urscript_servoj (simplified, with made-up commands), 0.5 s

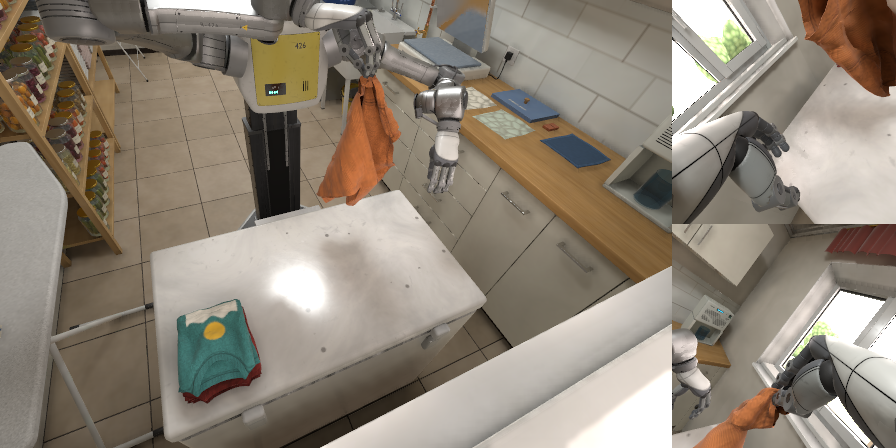R joints 108 65 -76 132 49 -45 79, 551 35 562, 40 40 -82, 58 58 57, 0, tips 17 39 135, 25 54 136, 7 54 137, -11 51 131. L joints 32 69 -28 128 59 -65 30, 598 287 223, 8 -4 -100, -88 47 -8, 53, tips 13 -16 134, 25 -85 135, 7 -85 136, -11 -85 131. Torso joints 786. Base. Camera 1123 -327 829, -58 33 -74, 41 91 9
right: servoj([1.8795, 1.1396, -1.3180, 2.3103, 0.8526, -0.7818, 1.3741])
right: rq_move(255)
right: set_thumb([0.017, 0.039, 0.135])
right: set_index([0.025, 0.054, 0.136])
right: set_middle([0.007, 0.054, 0.137])
right: set_ring([-0.011, 0.051, 0.131])
left: servoj([0.5569, 1.1985, -0.4964, 2.2312, 1.0281, -1.1359, 0.5264])
left: rq_move(125)
left: set_thumb([0.013, -0.016, 0.134])
left: set_index([0.025, -0.085, 0.135])
left: set_middle([0.007, -0.085, 0.136])
left: set_ring([-0.011, -0.085, 0.131])
set_torso([0.786])
set_base([0.000, 0.000, 0.0000])

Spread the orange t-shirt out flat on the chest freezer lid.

right: set_thumb([0.024, 0.085, 0.108])
right: set_index([0.018, 0.028, 0.121])
right: set_middle([0.005, 0.037, 0.127])
left: rq_move(124)
